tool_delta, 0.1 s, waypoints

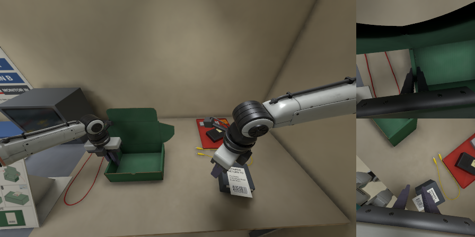R 147 414 224, -3 99 11, 71 -6 70, 40. L -313 542 325, 0 100 1, 100 0 4, 10. Base. Camera 575, 0 62 78, 100 0 0

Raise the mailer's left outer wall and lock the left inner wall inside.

R498503500499498500500 L499497503500499500512
